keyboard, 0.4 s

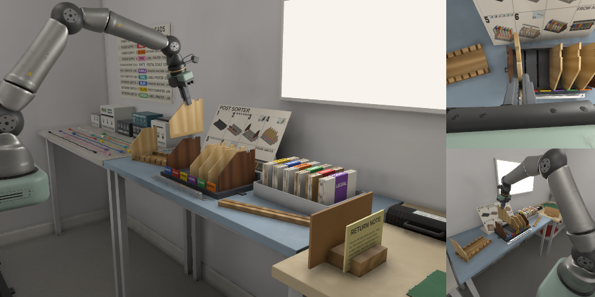R -141 136 1517, 24 95 22, 67 0 -74, 5. Base. Camera 1238, 0 21 98, 100 0 0

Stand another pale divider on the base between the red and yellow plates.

> d38 f71 s45 e2 x5
